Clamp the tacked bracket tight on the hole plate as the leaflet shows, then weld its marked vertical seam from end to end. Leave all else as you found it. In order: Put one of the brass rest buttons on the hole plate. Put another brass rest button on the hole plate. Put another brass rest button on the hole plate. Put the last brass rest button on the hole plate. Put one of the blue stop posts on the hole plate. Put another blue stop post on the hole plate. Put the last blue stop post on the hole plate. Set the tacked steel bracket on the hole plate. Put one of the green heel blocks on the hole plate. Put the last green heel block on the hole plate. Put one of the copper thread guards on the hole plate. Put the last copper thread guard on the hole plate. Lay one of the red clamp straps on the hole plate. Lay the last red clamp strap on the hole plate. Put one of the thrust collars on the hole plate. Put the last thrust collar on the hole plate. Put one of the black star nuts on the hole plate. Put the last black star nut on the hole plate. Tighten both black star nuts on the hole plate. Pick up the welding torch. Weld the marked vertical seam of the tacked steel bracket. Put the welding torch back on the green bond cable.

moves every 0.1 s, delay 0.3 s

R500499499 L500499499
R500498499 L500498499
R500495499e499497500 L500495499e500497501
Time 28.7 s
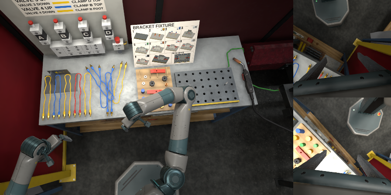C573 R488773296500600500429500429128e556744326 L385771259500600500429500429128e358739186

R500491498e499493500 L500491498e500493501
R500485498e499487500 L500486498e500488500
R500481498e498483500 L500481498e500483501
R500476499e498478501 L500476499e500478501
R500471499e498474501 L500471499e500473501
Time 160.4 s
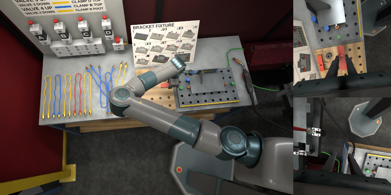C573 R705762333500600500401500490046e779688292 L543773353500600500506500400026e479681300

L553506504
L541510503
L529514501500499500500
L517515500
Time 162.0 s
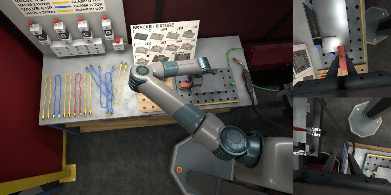C573 R705762333500600500401500490046e779688292 L573781356500600500509500400026e497689328

L500519498
L500519499
L500515499
L500509499
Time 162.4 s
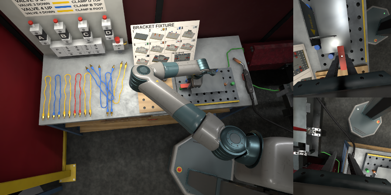C573 R705762333500600500401500490046e779688292 L573785356500600499509499400026e498690328

L500503499501500500500
hold
hold
hold
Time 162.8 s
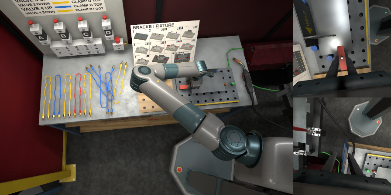C573 R705762333500600500401500490046e779688292 L573790356500600500509500400026e498693329

hold
hold
L501500498500500500515
L501500498500500500509
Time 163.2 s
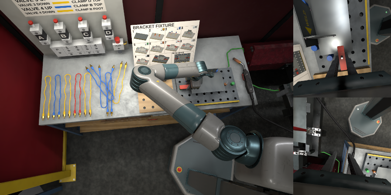C573 R705762333500600500401500490046e779688292 L573790356500600500509500400026e498693329

hold
hold
L500493499
L500482499
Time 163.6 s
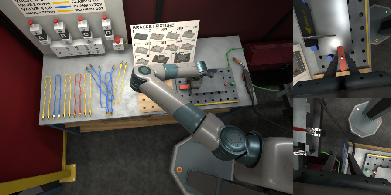C573 R705762333500600500401500490046e779688292 L573791356500600500509500400035e498693329

L499474500
L496471502
L487474508500500501500
L472478517500500503500
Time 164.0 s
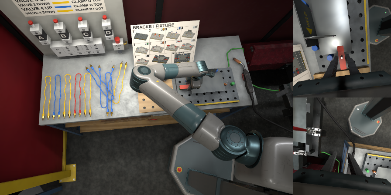C573 R705762333500600500401500490046e779688292 L573788356500600500509500400035e498692329

L458484527500500504503e488484488
L446489534499500505500e487487486
L439493539499501505500e489490487
L436496541499501505500e491493489
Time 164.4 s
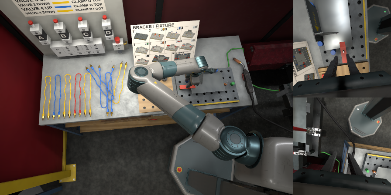C573 R705762333500600500401500490046e779688292 L568780360498600500508500400036e496689326

L436499541500501505500
L437502540500500506500
L441507537500500506500
L448512533501500505500
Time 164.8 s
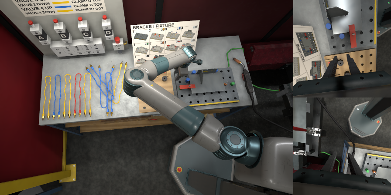C573 R705762333500600500401500490046e779688292 L550778372494600499508500400038e491685322

L459518525501500504500
L472523517501501504500
L483523510
L492520505
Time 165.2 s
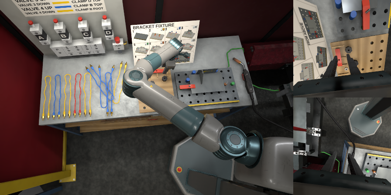C573 R705762333500600500401500490046e779688292 L531781384489599498508499400038e491685321

L497513502
L500507499
hold
L501500499
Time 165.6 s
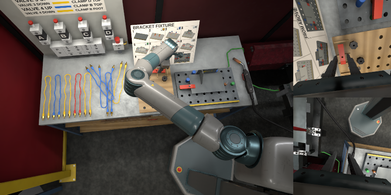C573 R705762333500600500401500490046e779688292 L525788388486599499507500400038e492687322

hold
hold
L499506499
L498513499500499500500
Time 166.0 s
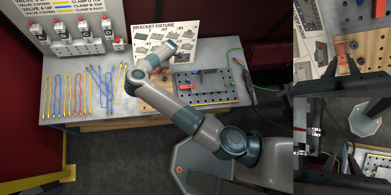C573 R705762333500600500401500490046e779688292 L525790388486599499507500400038e492688323

L497518498
L497518499
L498513498
hold
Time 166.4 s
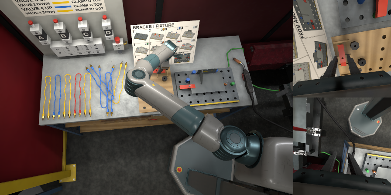C573 R705762333500600500401500490046e779688292 L525792388486599499507500400038e493689323

hold
L500499499500500500462
hold
hold
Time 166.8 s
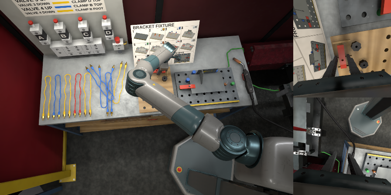C573 R705762333500600500401500490046e779688292 L524797388486599499508500400038e494691324

hold
L500496499
L501486499e499493500
L502472499e496487497
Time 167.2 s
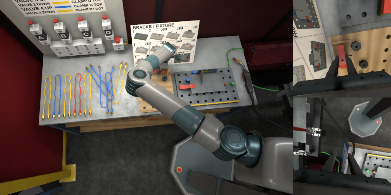C573 R705762333500600500401500490046e779688292 L524797388486599499508500400026e494691324

L507456498
L513446496500500499500
L522444494500500498500
L531448492
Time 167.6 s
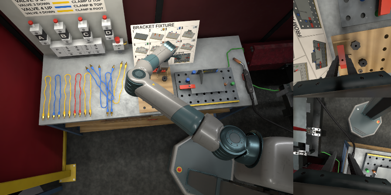C573 R705762333500600500401500490046e779688292 L524790388486599499508500400026e492688323

L541456490500500498500
L551464488500500498500
L560473486500500498500
L566480485500500498500e520497525
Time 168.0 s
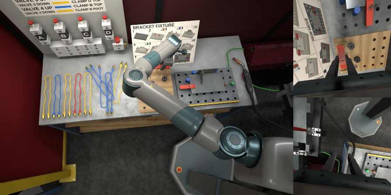C573 R705762333500600500401500490046e779688292 L531776386488599499508500400026e491684321

L570488484500500498500e525498530
L571493484500500498500e529498533
L572497483500500497500
L573497483
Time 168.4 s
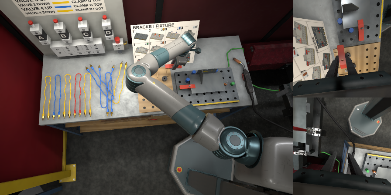C573 R705762333500600500401500490046e779688292 L549768382490599500508500400026e494682325

L573498483500499497500
L573498482
L572499483500500497500
L573498483500500497500e548507534
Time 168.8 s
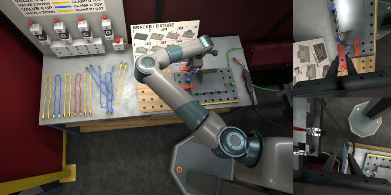C573 R705762333500600500401500490046e779688292 L572767377492600500508500400026e503682335

L572499483500500497500e551505533
L573498483501500497500e555505532
L572500483501500497500e558505530
L572501483
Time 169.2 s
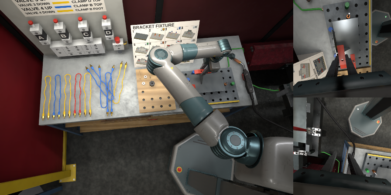C573 R705762333500600500401500490046e779688292 L594767372494600500509500400026e517685346

L570505483500500497500
L567508484
L559513486500500497500
L550518488
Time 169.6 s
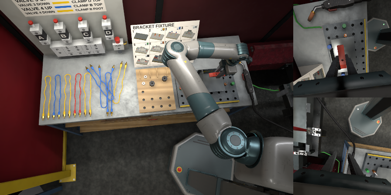C573 R705762333500600500401500490046e779688292 L617768367496600500509500400026e534686356

L535523491
L522524494501500498500
L511521496
L504517498
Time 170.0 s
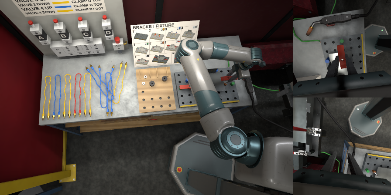C573 R705762333500600500401500490046e779688292 L636772363499600500509500400026e551691361

L501510499
L500506499
hold
hold
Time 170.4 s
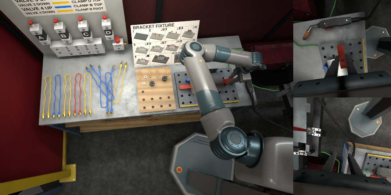C573 R705762333500600500401500490046e779688292 L640779362500600500509500400026e556696361

hold
hold
hold
hold
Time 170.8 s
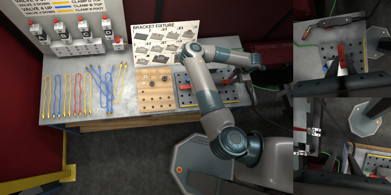C573 R705762333500600500401500490046e779688292 L640780362500600500509500400026e556697361

L498498499
hold
hold
hold
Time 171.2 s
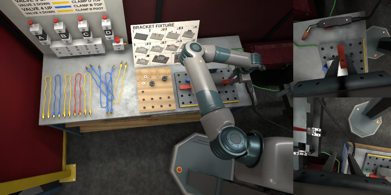C573 R705762333500600500401500490046e779688292 L640780362500600500509500400026e556697361

L499499499
hold
hold
L499503499
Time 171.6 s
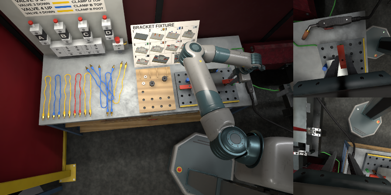C573 R705762333500600500401500490046e779688292 L640780362500600500509500400026e556697361

L499507499
L499510499
L499511499
L499515499
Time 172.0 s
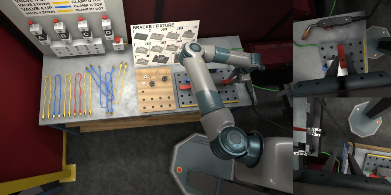C573 R705762333500600500401500490046e779688292 L639781362500600500509500400026e556697361

L499519499
L499519499
L500515499
L500509499
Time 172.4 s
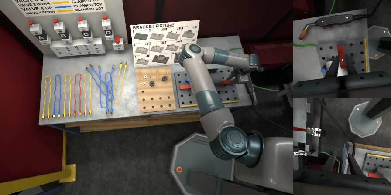C573 R705762333500600500401500490046e779688292 L639786362500600500509500400026e556700360

hold
hold
L499500499
hold
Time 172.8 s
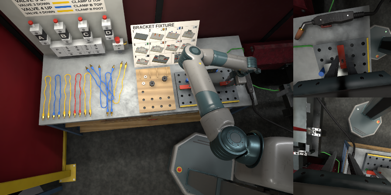C573 R705762333500600500401500490046e779688292 L639790362500600500509500400026e557703360

hold
L499500499500500500515
L499500499500500500509
hold
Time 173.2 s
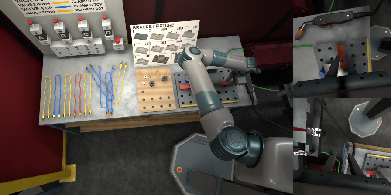C573 R705762333500600500401500490046e779688292 L639790362500600500509500400026e556703360

hold
hold
hold
hold
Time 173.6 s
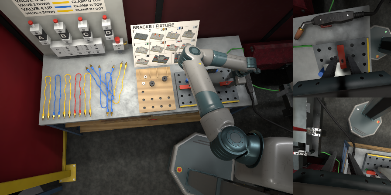C573 R705762333500600500401500490046e779688292 L639791362500600500509500400041e556703360

hold
L500493499
L500482499e501487503
L498470499
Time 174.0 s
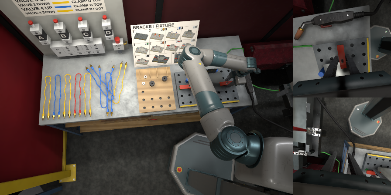C573 R705762333500600500401500490046e779688292 L639791362500600500509500400035e556703360

L494462500
L486459501
L474461502
L459466504
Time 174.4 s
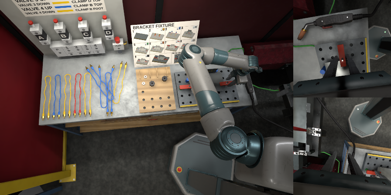C573 R705762333500600500401500490046e779688292 L639785362500600501509500400035e556700361

L445473505
L434480506
L429487506
L427492506e438487471
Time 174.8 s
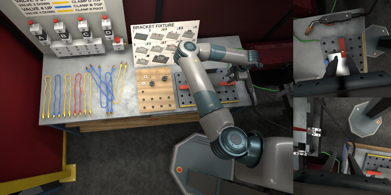C573 R705762333500600500401500490046e779688292 L631773363501600501509501400035e549693360

L426495507
L426497507
L426499506
L426500506
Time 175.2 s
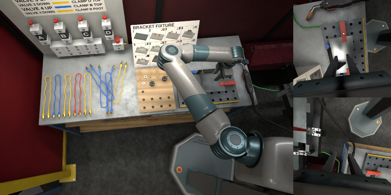C573 R705762333500600500401500490046e779688292 L609769366501600501509501400035e529688353

L426500506
L426499506
L426499506e459491457
L426499507
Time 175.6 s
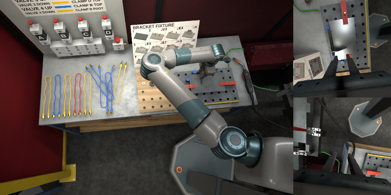C573 R705762333500600500401500490046e779688292 L586769369501600501509500400035e509686340

L426499507
L426499507
L426499506
L426499507
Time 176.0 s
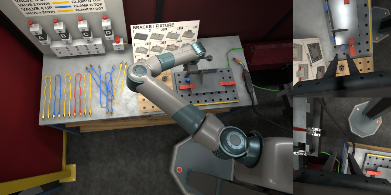C573 R705762333500600500401500490046e779688292 L563769371501600500509500400035e495683326

L426500506500500501500
L427503507
L428508507
L432515506
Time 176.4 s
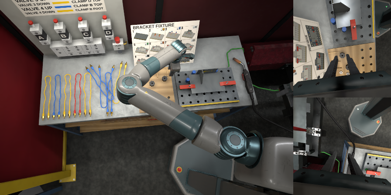C573 R705762333500600500401500490046e779688292 L539769374501600500509500400035e485682313

L439522505
L449530504
L461537503
L473539501
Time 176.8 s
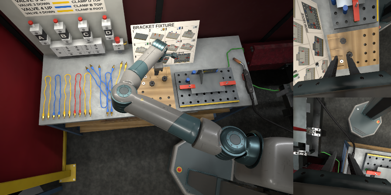C573 R705762333500600500401500490046e779688292 L517773376501600500509500400035e480681304

L484537500
L492531499
L497523499e505504511
L499514500
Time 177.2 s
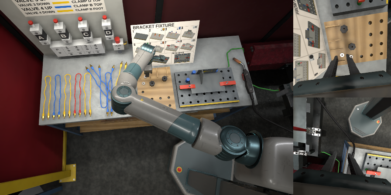C573 R705762333500600500401500490046e779688292 L505784378501600500509500400035e480683303

hold
L501502499
hold
hold
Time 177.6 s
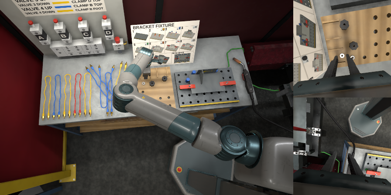C573 R705762333500600500401500490046e779688292 L503792378500600500509500400035e481685305

hold
hold
hold
L501498499
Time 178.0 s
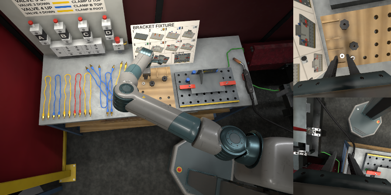C573 R705762333500600500401500490046e779688292 L503792378500600500509500400035e481685305

L502498499
hold
hold
hold
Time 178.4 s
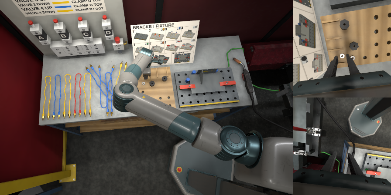C573 R705762333500600500401500490046e779688292 L503792378500600500509500400035e481685305

L500506499
L500513499
L500517498
L500516498
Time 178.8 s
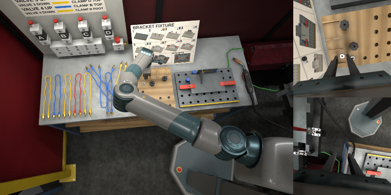C573 R705762333500600500401500490046e779688292 L504792378500600500509500400035e481685305

L500511499
hold
hold
L501499499500499500465
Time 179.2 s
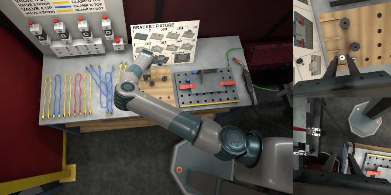C573 R705762333500600500401500490046e779688292 L503798378500600500509500400035e483686307

hold
hold
L501498499500500500500
L501496499
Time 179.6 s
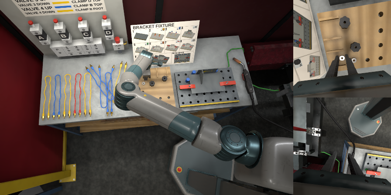C573 R705762333500600500401500490046e779688292 L503799378500600500509500400021e483687308

L502485499
L503472498
L508458497
L515451494
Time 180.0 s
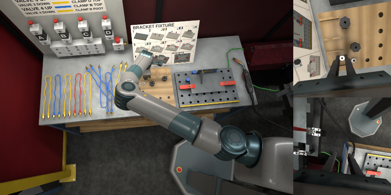C573 R705762333500600500401500490046e779688292 L503798378500600500509500400021e483687308

L526450492
L535455488
L547463486
L555470483
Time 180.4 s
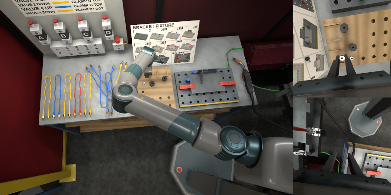C573 R705762333500600500401500490046e779688292 L506786377500600500509500400021e481684304

L563479480
L567486479
L570492479e512501525
L571496478
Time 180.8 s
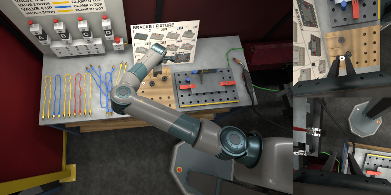C573 R705762333500600500401500490046e779688292 L523774372500600500509500400021e480682303

L571498478
L571500478
L568502479
L564503480e528508540
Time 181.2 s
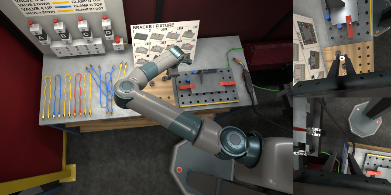C573 R705762333500600500401500490046e779688292 L542773367500600500509500400021e483682308

L557505482e527507537
L548507485
L536510488
L525513491
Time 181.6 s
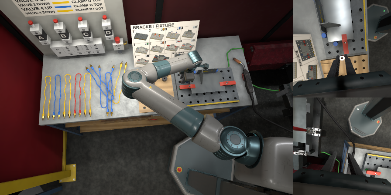C573 R705762333500600500401500490046e779688292 L563774360500600500509500400021e490685319

L515514494
L507513497
L503509498
L501505499
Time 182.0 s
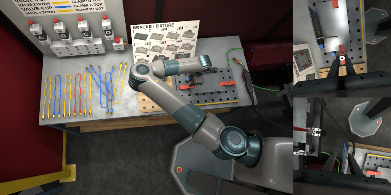C573 R705762333500600500401500490046e779688292 L574777357500600500509500400021e497687328

L500502499
hold
hold
hold
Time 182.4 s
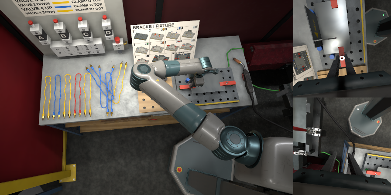C573 R705762333500600500401500490046e779688292 L575780357500600500509500400021e498689330

hold
hold
hold
L500499499
